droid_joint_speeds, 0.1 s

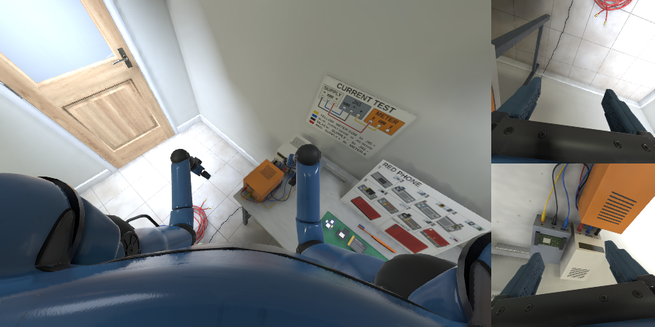R joints -9 6 121 -7 -107 15, 505 -172 254, 35 -6 -93, 16 99 0, 94. L joints 17 5 97 10 -91 -43, 502 303 113, 23 -12 -97, 46 89 0, 94. Torso joints 795. Base. Camera 98 8 906, 52 6 -85, 12 -99 0

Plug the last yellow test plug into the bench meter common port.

done
